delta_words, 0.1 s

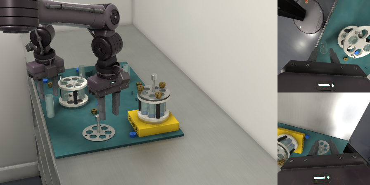R -86 617 1117, -1 100 0, -78 -1 -63, 35. L -300 655 1316, 0 100 0, 79 0 62, 38. Base. Camera 748, 0 44 90, 100 0 0

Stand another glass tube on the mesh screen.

R right 0 L down 3 tipaway 0 B500500500
